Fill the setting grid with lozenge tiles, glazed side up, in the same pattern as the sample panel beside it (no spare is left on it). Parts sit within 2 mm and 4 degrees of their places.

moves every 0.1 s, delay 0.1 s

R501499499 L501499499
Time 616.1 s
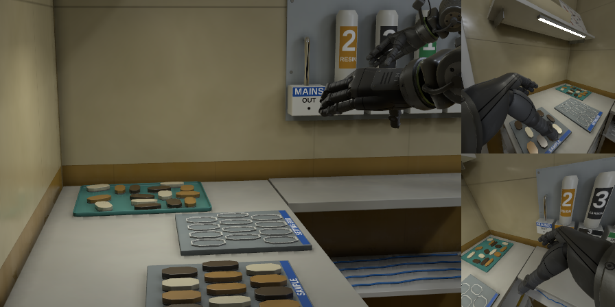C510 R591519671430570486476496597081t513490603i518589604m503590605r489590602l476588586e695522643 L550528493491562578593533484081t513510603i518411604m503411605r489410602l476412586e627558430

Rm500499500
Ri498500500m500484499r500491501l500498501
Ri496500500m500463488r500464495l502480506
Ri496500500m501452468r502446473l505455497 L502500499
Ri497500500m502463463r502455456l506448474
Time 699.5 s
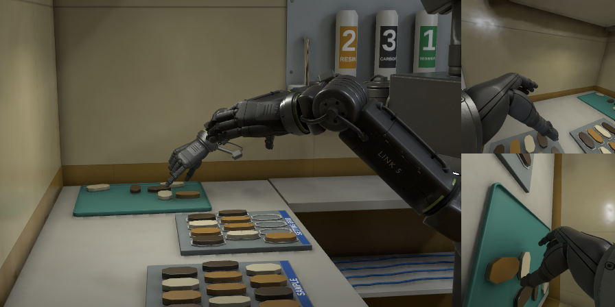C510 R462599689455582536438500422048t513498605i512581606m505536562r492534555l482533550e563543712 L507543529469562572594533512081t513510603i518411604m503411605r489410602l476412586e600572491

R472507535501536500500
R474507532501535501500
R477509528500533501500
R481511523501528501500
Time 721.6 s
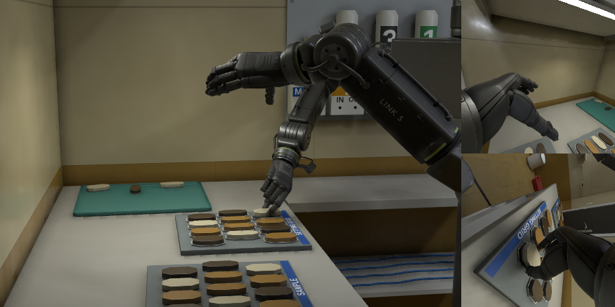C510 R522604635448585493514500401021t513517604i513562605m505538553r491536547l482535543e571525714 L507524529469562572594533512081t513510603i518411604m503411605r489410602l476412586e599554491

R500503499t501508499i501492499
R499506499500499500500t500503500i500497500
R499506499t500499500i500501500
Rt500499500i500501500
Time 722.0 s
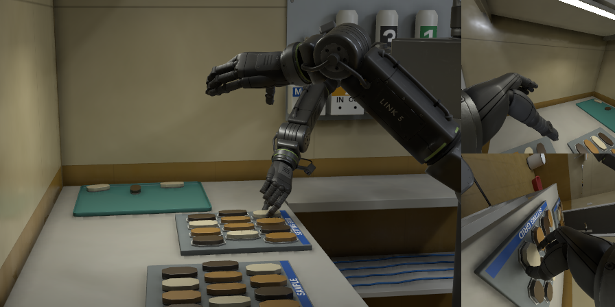C510 R522605635448585492515500401022t513516604i513562605m505538553r491536547l482535543e570525714 L507524529469562572594533512081t513510603i518411604m503411605r489410602l476412586e599554491

R501501500500499501500t500498500i500502500
Rt500498500i500502500
R502499500t500497500i500503500
R501496500500500500500i500502500m500500501r500500501l500500501
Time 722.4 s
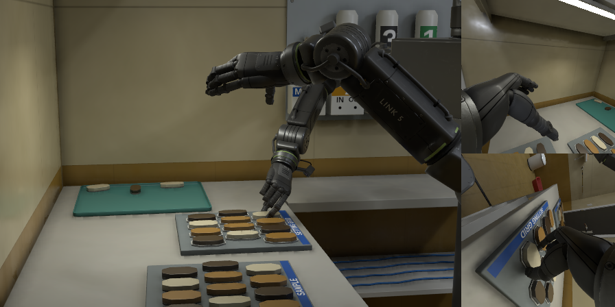C510 R521606635447585492516500401026t513513604i513565605m505538553r491536547l482535543e569525714 L507524529469562572594533512081t513510603i518411604m503411605r489410602l476412586e599554491

R501488500m500499504r500499503l500499502
R499479501500501500500i500501500m500498506r501497504l501498503
R491468506500506500500m500499506r500499505l501499504
R481460514500512500500m500500505
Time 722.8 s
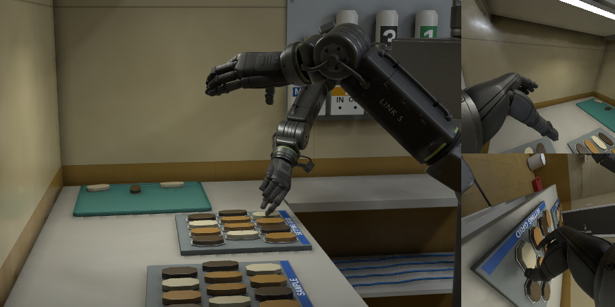C510 R520599636447585493512500401027t513512604i513566605m505536559r492534551l482533546e571522714 L507524529469562572594533512081t513510603i518411604m503411605r489410602l476412586e599554491

R468455523500519500500m500500504r500500502l500500502e522489503
R458453529500524500500r500500502l500500501e522496504
R452454534500527501500l500500501e516502502
R450457535500527501500r500500502l500500501e508506501
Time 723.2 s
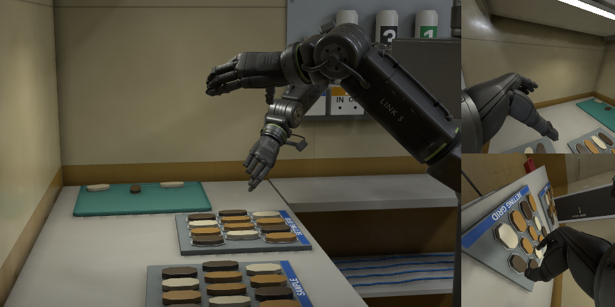C510 R509587643448585505491500400027t513512604i513567605m505536562r492534553l482533548e577519715 L507524529469562572594533512081t513510603i518411604m503411605r489410602l476412586e599554491

R454467532500525501500r500500502l500500501
R461478527500522501500l500500501
R474487518500516501500l500500501
hold
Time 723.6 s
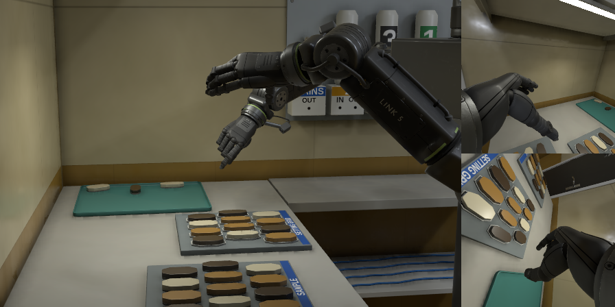C510 R495578653450585517467500405027t513512604i513567605m505536562r492534555l482533549e577521715 L507524529469562572594533512081t513510603i518411604m503411605r489410602l476412586e599554491

hold
Rl501500501
hold
R501500500
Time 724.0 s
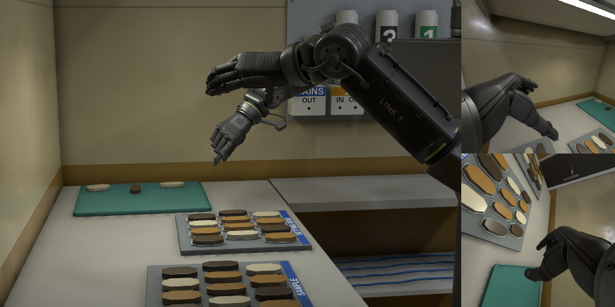C510 R494578654450585519464500407027t513512604i513567605m505536562r492534555l482533550e576521715 L507524529469562572594533512081t513510603i518411604m503411605r489410602l476412586e599554491

hold
hold
hold
hold
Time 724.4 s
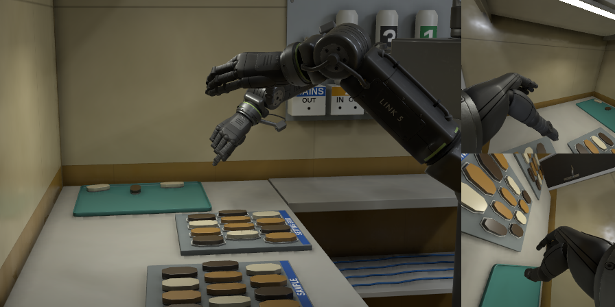C510 R494578654450585519464500407027t513512604i513567605m505536562r492534555l482533550e576521715 L507524529469562572594533512081t513510603i518411604m503411605r489410602l476412586e599554491

hold
hold
hold
hold
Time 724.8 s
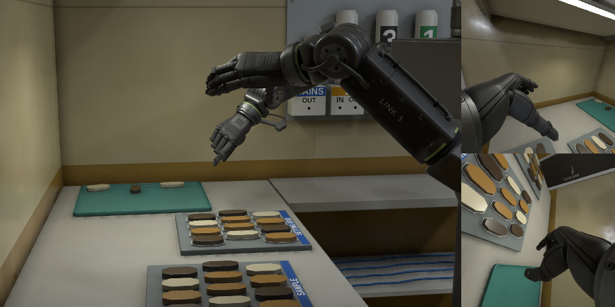C510 R494578654450585519464500407027t513512604i513567605m505536562r492534555l482533550e576521715 L507524529469562572594533512081t513510603i518411604m503411605r489410602l476412586e599554491

done
